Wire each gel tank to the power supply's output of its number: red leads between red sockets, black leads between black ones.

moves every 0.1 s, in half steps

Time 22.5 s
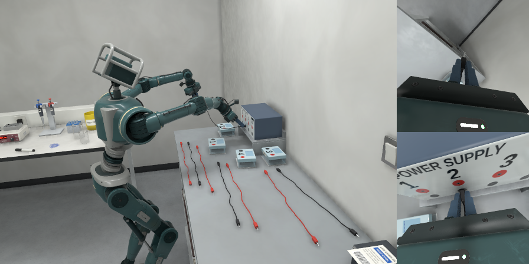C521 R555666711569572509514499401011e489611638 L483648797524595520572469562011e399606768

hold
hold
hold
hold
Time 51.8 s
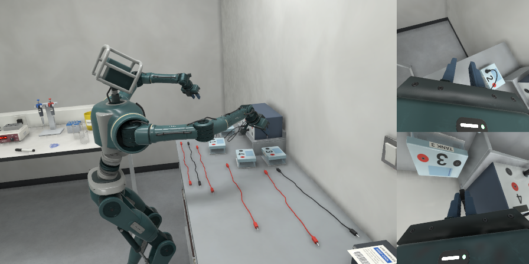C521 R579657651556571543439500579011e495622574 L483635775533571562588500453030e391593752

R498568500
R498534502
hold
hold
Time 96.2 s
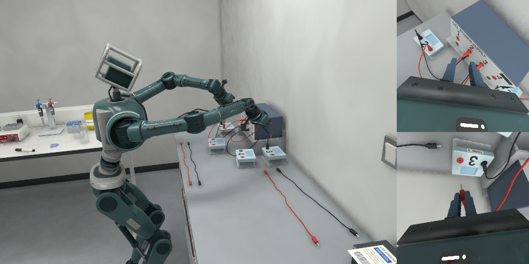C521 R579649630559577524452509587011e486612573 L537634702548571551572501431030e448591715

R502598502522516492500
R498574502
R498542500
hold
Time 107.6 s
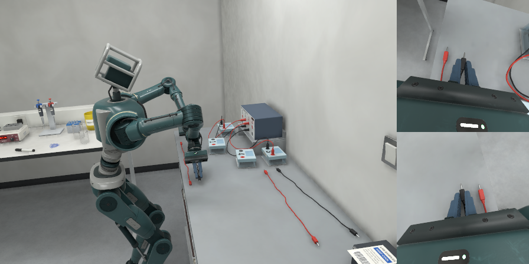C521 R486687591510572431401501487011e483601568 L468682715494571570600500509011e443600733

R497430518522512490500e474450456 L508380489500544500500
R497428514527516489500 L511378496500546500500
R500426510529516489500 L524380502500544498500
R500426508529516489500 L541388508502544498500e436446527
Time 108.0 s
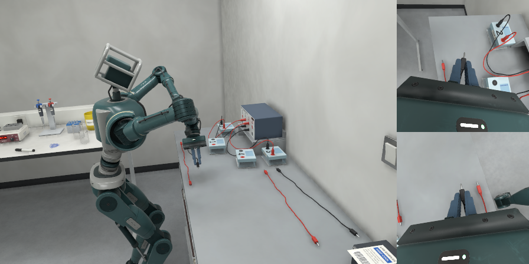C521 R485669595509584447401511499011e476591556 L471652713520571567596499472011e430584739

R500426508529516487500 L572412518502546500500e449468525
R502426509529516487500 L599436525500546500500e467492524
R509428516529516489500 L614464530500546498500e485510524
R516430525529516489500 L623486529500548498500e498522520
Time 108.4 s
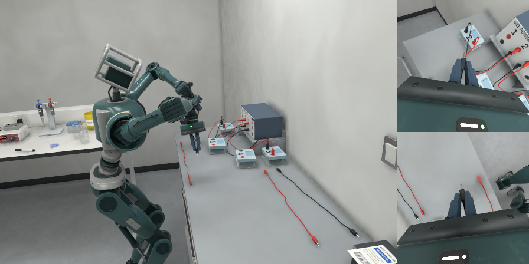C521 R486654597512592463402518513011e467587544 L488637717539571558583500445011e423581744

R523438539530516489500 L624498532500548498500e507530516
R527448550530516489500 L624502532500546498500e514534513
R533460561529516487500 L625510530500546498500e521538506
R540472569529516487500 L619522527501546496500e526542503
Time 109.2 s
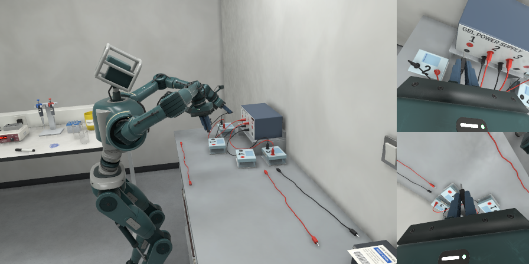C521 R502637624526596505415521548011e468583549 L536652728569571516524499403011e431600748

R536496560524512490500 L541586500500522498500
R526498544520510492500 L535558500
R514496523 L518532499
R503498507
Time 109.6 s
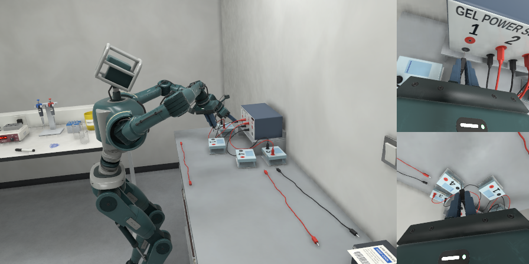C521 R508636634533593516420518557011e470584553 L543665728570570510514499401011e435608746

L500502500
R498500500500500500500
R500500498
hold
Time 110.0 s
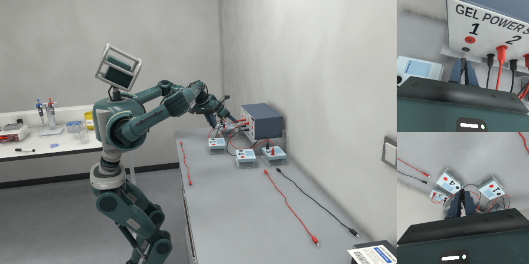C521 R508636634533593517420518557011e470584553 L543665728570570510514499401011e436608746

L502502500
L506504499
L508504500
L508502500
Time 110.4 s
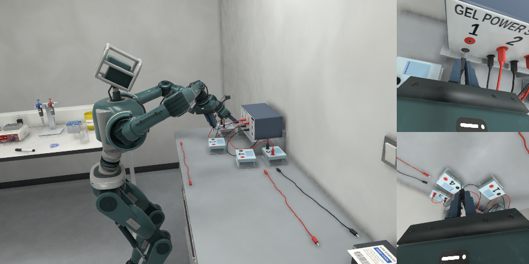C521 R508636634533593517420518557011e470584553 L545666728570570510514499401011e436609745

L506502499
L506502499
L508502500
L506504501
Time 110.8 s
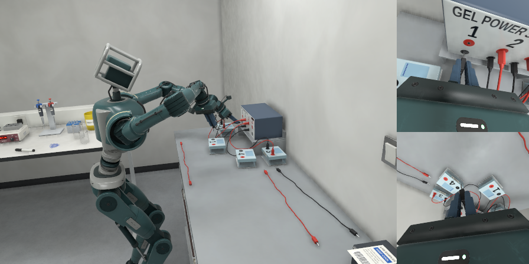C521 R508636634533593516420518557011e470584553 L546666728570570510514499401011e438610744

L504506501
L504506501
L504504501
L504504501
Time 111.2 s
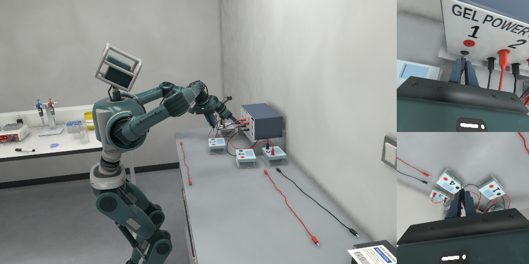C521 R508636634533593517420518557011e470584553 L547667728570570510514499401011e438611743

L508502501
L512502502
L514502503
L512500502
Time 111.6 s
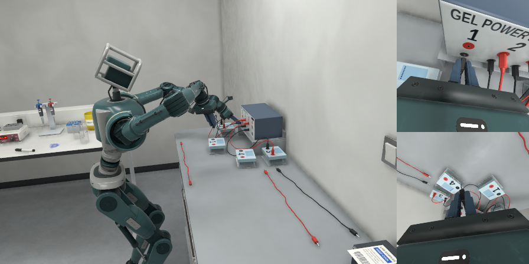C521 R508636634533593517420518557011e470584553 L548667728570570509514499401011e439611742

L514500503
L516500503500500498500
L518500503
L520498504
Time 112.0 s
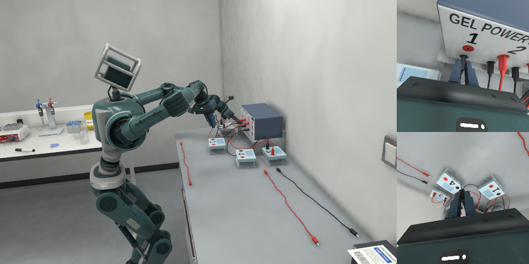C521 R507636634533593517420518557011e470584553 L549667728570571509514499401011e440612741

L524498504501500496500
L528498505501500494500
L526498505
L529496506
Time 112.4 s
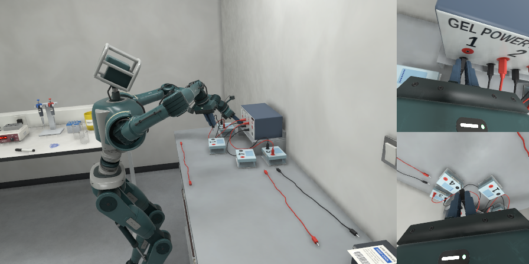C521 R507635634533593517420519557011e470584553 L550667728569572510514499401011e441613739

L504504501500500500500
hold
hold
hold
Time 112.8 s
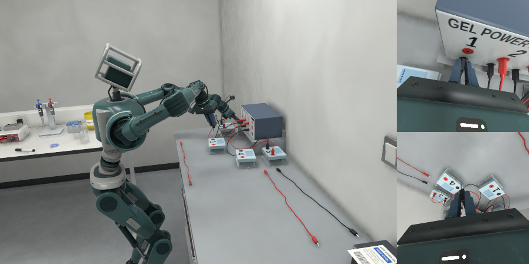C521 R508636634533593516420518557011e471584553 L550667728569572510514499401011e441613740

hold
hold
L502504500
L500504500
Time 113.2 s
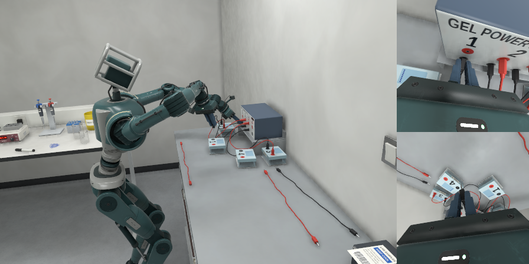C521 R508636634533593516420518557011e470584553 L550667728569572510514499401011e441612740

hold
hold
L500504498500500500514
hold
hold
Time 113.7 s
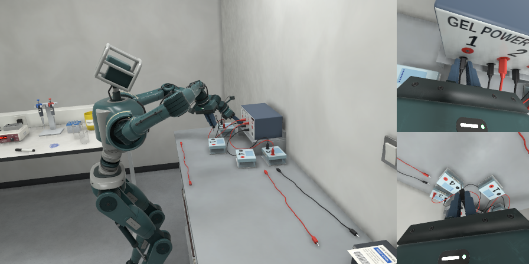C521 R508636634533593516420518557011e470584553 L550668728569572510515499401020e441613740

hold
R500480500502502498500 L488488500500498500500
R500446502507504497500 L468466498500496500500
R499420518509504496500 L460442498500482500500
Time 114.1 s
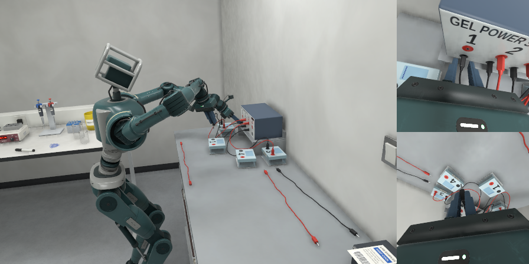C521 R508630634534592518421518558011e469583552 L547664728569571511516499401025e438610743

R498408544511506496500e490462533 L461428501500464502500
R498422577513508496500e497458558 L479430514500454502500
R495452605513508494500e507466581 L504442535500452500500
R494478621514506492500e511476592 L513462537500464500505
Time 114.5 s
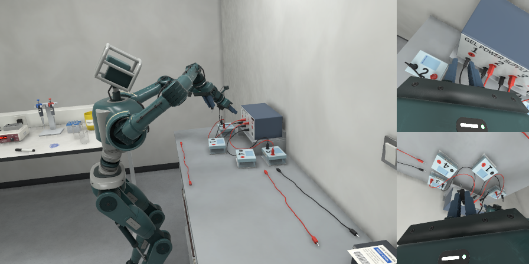C521 R507614650538589524425515564011e469575564 L543649732562571532546499411025e439600740

R495492625516506493500e508484597 L509484518
R492502627515508495500e503490600
R492510627515508495500e501498602
R494528619515506495500e501508594
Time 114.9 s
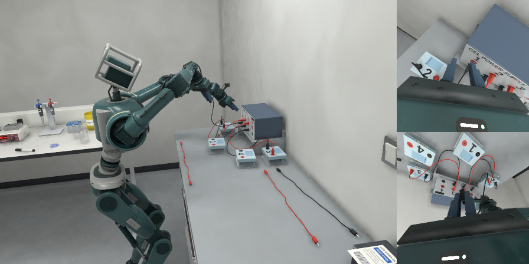C521 R506614678544584531429511570011e470572587 L544647734560572536552500414030e440600737

R495556603515506495500
R498584577516508493500
R500606545516508493500
R500618520515506495500e517530517
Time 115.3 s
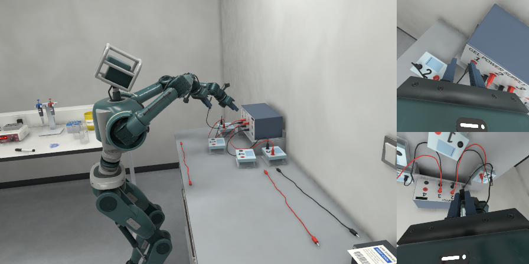C521 R505630695550578537434507575011e472578601 L544647734560572536552500414030e440600737

R501624506515506495500e515532515
R502622502515506495500e519540518
R502618500513506496500
R500602500509506498500
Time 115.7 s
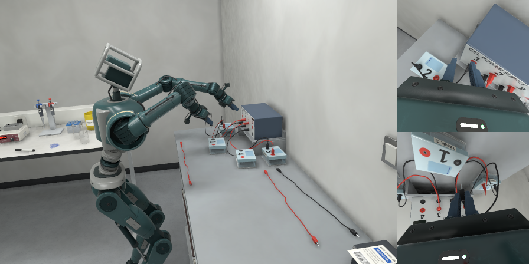C521 R506657697555572543437501578011e476587605 L544647734560572536552500414030e440600738

R498580500504504499500
R500548500e506526511
hold
R500502500
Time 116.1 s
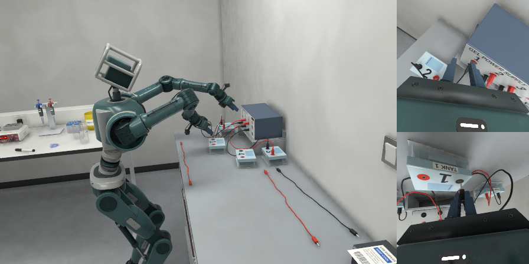C521 R506670697556571543439500579011e478594608 L544647734560572536552500414030e440600738

hold
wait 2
R502502498
R506508499
R506510499
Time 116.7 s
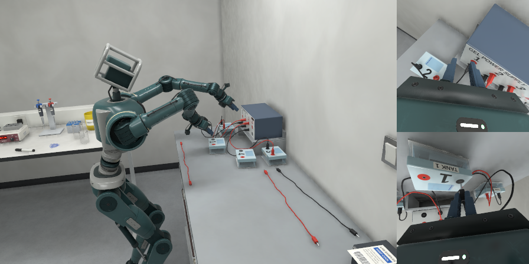C521 R506670696556571543439500579011e478594608 L544647734560572536552500414030e440600737

R504510501
R504508501
R502508502
R504506503
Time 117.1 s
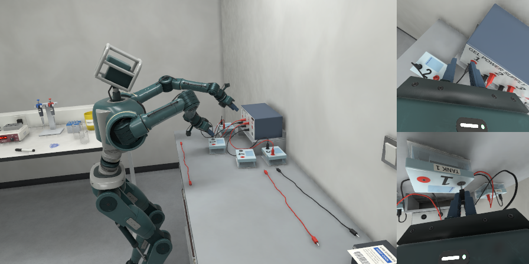C521 R507672697556571543439500579011e479596608 L544647734560572536552500414030e440600737

R506504503
R506504503
R504504503
R502506500
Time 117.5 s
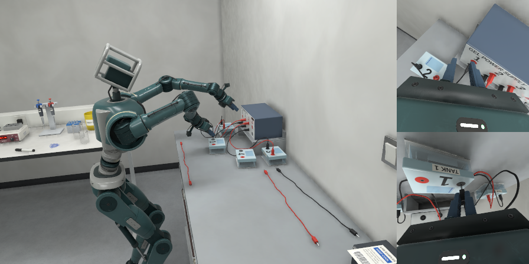C521 R508673697556571543439500579011e479597609 L544647734560571536552500414030e440600737

R500510498
R500514498
R500512498
R500514498500500500500
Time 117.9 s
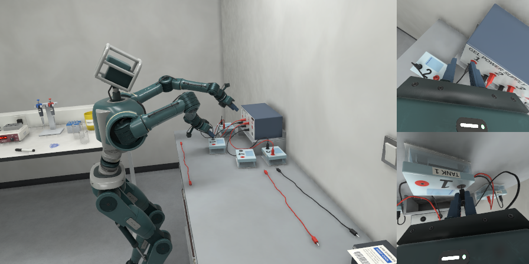C521 R508674697556571543439500579011e479598609 L544647734560571536552500414030e440600737

R500514498
R500516498
R498520498497500504500
R498522498
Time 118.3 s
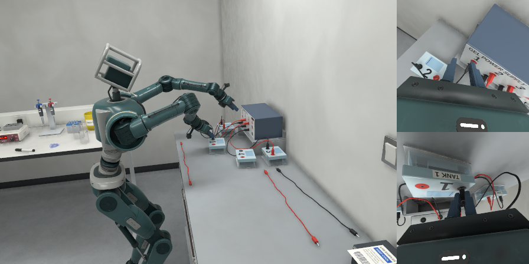C521 R507676697556570544438500579011e480599609 L544647734560571536552500414030e440600737

R498524498
R498524498e499506508
R496528497
R497534495495500505500
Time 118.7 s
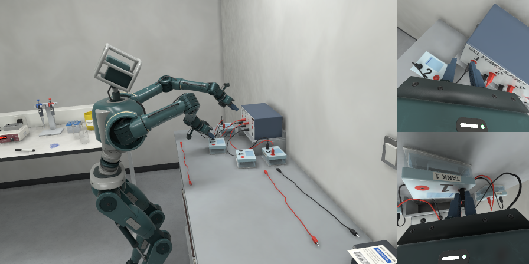C521 R507676697557570544438500579011e480599609 L544647734560571536552500414030e440600737

R497538495495500507500
R502502500500500500500
hold
hold
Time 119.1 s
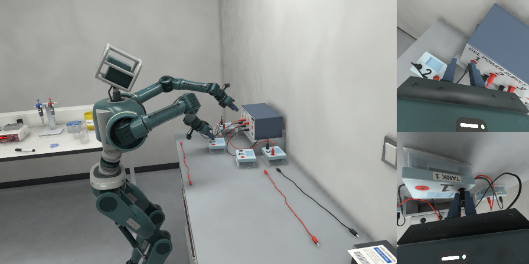C521 R507676697557570544438500579011e480599609 L544648734560572536552500414030e440600737

hold
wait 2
R502500500
R502498500
hold
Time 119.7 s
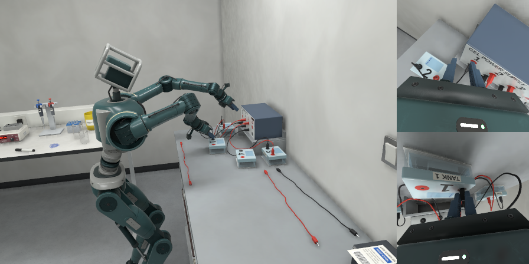C521 R507676697556570544438500579011e480599609 L544647734560572536552500414030e440600737

hold
R502498500500500500514
hold
hold
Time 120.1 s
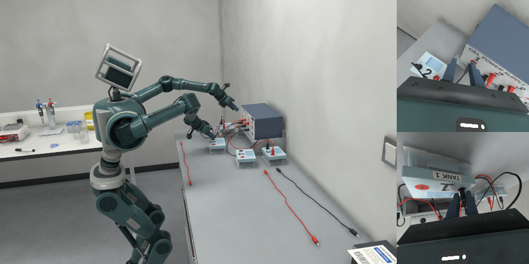C521 R508676697556570544438500579020e480599609 L544647734560572536552500414030e440600737

hold
R496496497
R480474486496498501500
R464448473491496502500e486442477
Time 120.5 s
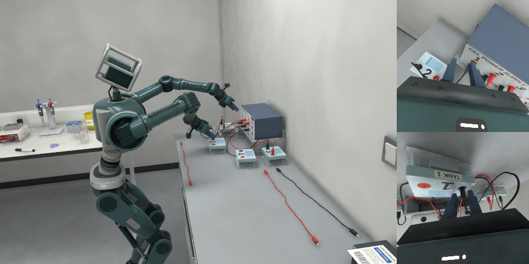C521 R507675696556570544438500579025e479597608 L544647734560572536552500414030e440600737

R463420469478490508500e474420475
R469404468465482514500 L494500499500498500500
R475404459461478515500 L465496491500488500500
R476416443460478517505 L430490483500478500500
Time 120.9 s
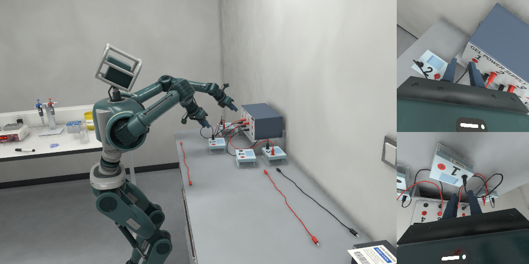C521 R500656689547581535431510571025e474581600 L542647734559572537553500415030e439599739

R472446413460478517500 L401490475500470500500
R469476386458478517500 L379498471500462502500e466460518
R467494374458480517500 L372502468500460502500e471462511
R465500371460480517500 L370502467500460502500e477470506
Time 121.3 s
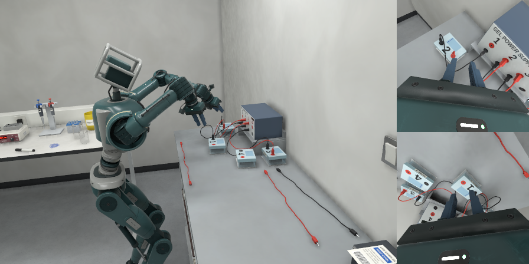C521 R492646665530595512417520552030e473576587 L516645727547571552574499433030e431591743

R465502371458480517500 L367502469500460502500e481476503
R467502372458480517500 L368502467500458502500e488478498
R467500372458480517500 L366502467500458502500e493480493
R468500370458480517500 L368504465499460504500e495470483
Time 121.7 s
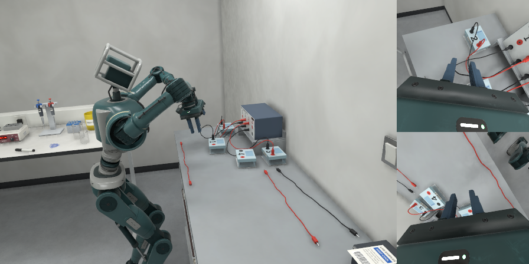C521 R484647637519597487408522532030e471575572 L487646720530571564591499459030e428586743

R470502370458480517500 L371516463499460504500e496456469
R469504372458480517500 L374534466502458502500e506460458
R470520376458478517500 L403568476502458502500e531498463
R474540387458480517500 L437600486500458502500e554540472
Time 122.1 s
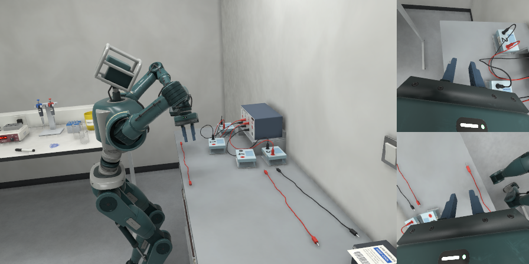C521 R477649610511591460402517511030e468576560 L461653713510570570599499487030e430580736

R482574421458480517500 L466622496500458502500e564566475
R490600455460480517500 L486622501500462502500e556578484
R496608477463480515500 L495600505500478502500e539578497
R500606488467482514500 L497572506
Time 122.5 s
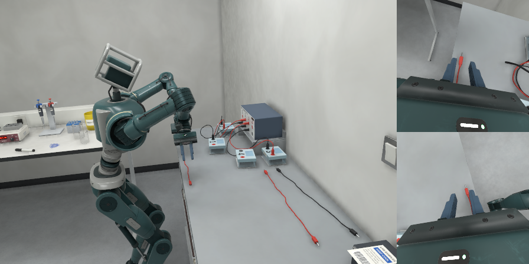C521 R474669597509576436400505492030e477585570 L457678713491570571599500513030e442596732

R500586492480488508500 L497536504
R499560494
R499532496 L500500498
R500510500 L500500500
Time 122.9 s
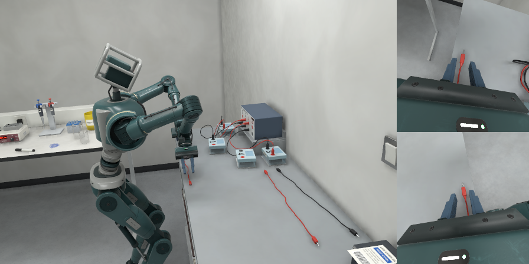C521 R474683595509570430401500486030e483595579 L456683714491570570599500513030e443600732

hold
hold
hold
hold
R502508490500500500492 L498508510500498500492
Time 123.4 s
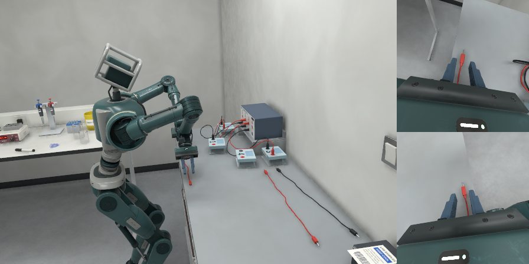C521 R474683596509571430401500487030e483595579 L456683714491571570599500513030e443600733

R502518480 L498516520
R502526476 L497524526
R502530478e507534475 L497528526
R501526484e506534477 L497526516
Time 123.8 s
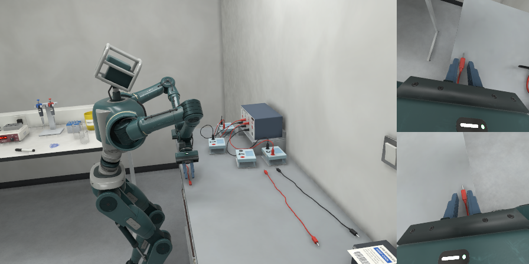C521 R475688591509571430401500487022e484600575 L456688719490571570599500514022e442602736

R501522492 L499522506
R500518498 L500518502498500498500
R500516502 L500516502
L500508502500500500500
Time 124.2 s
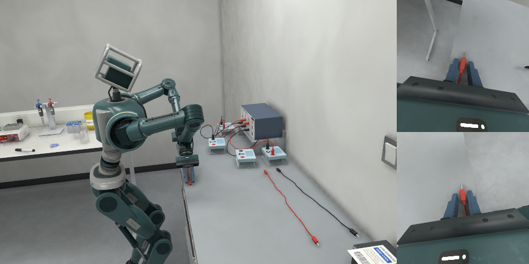C521 R475692590509571430401500487022e485604575 L456692720491571570599500514022e442605736

hold
R500502500
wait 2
L500504502
R500500500500502500478 L500502502500500500478
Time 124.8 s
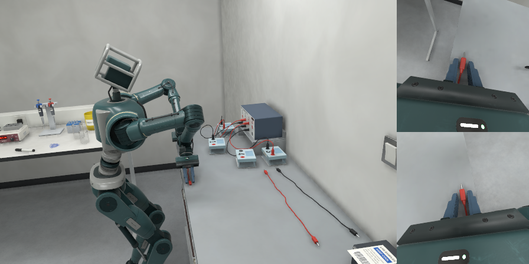C521 R475692590510570430401500487022e485604575 L456692720490571570599500514022e442605736

hold
hold
hold
R502498502 L500496498
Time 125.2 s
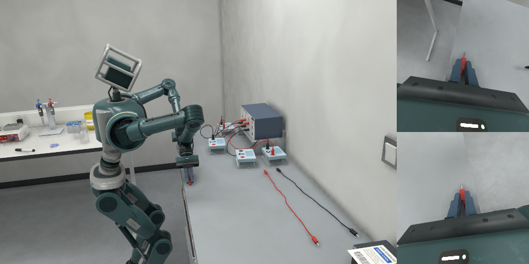C521 R475692590509571430401500487011e485604575 L456692720490570570599500514011e442605736

R500482508 L502468488498502500500
R499462516502500498500 L506434477498506500500e491452492
R496446520511502498500 L509404475500524500500
R496438520519506495500 L510384479500542500500
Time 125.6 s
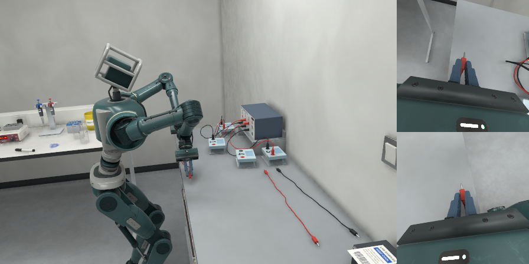C521 R475685593509573432401501488011e483599573 L457678716497571570600500505011e440595735

R497434516526510493500 L514378490500550500500
R497434514530514491500 L522380500502552500500
R498434512532514492500 L551396508502552500500e429444529
R500434510532514492500 L585416514500550498500e440466529
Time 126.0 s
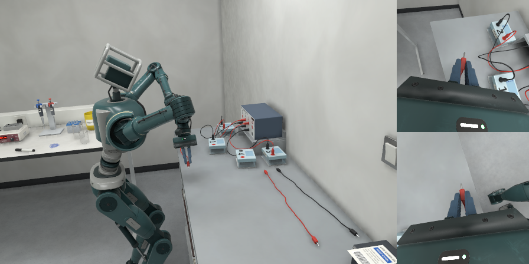C521 R474668597509588453401510500011e475590557 L466651716527571565592500462011e425580741

R504434511532514492500 L608446518500550498500e462494531
R508434514532514492500 L622474523500552498500e480514529
R512438523532512492500 L628492524500554498500e491524525
R518444536534512492500 L630498522500554498500e500530522
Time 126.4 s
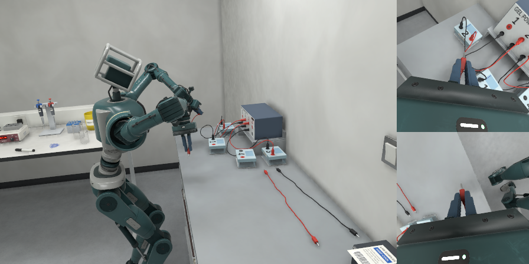C521 R475655600511595472402515512011e466586543 L489645719547571552574500433011e419581747

R527456550534514492500 L628502522500552498500e507532518
R536470560534514492500 L628504522500552498500e512534512
R538484566534514490500 L626506522500552498500e519536508
R540494569534512490500 L624510521500552498500e528540501
